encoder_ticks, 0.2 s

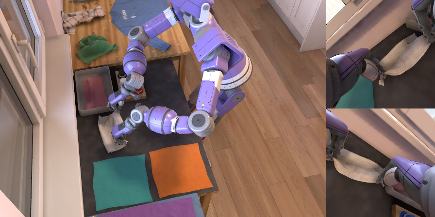R joints 85 4 -87 84 25 -84 85, 514 102 55, 0 0 -100, 100 -4 0, 0, tips 11 52 121, 20 43 123, 3 64 124, -13 52 122. L joints 68 60 -67 103 36 -51 51, 524 266 37, 0 0 -100, -100 5 0, 0, tips 16 -36 125, 21 -48 125, 4 -45 124, -12 -47 122. Torso joints 454. Base. Camera 519 1186 1392, -14 -61 -78, -97 23 -1
3015,2097,1055,3009,2331,1096,3021,0,11,52,121,20,43,123,3,64,124,-13,52,122,2817,2730,1290,3217,2461,1471,2627,0,16,-36,125,21,-48,125,4,-45,124,-12,-47,122,454,0,0,2048

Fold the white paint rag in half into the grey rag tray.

3016,2097,1056,3008,2332,1097,3019,0,21,86,98,18,24,112,4,53,120,-12,52,122,2824,2745,1295,3238,2476,1452,2627,0,22,-81,99,18,-23,111,6,-34,117,-12,-47,122,454,0,0,2048
